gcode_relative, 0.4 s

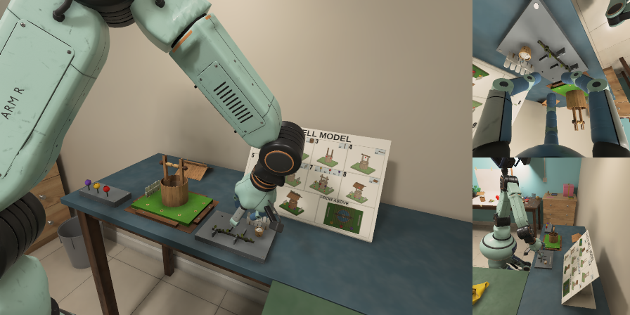R 327 -257 100, 33 36 -87, -34 91 24, 38, tips 0 -28 147, 23 13 146, -23 14 147. Base. Camera -148 -398 454, 87 31 -37, 35 -94 4

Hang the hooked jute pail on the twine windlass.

G91 G1 X32.7 Y-30.1 Z-12.9 A0.1 B0.3 C-2.6 S39.2
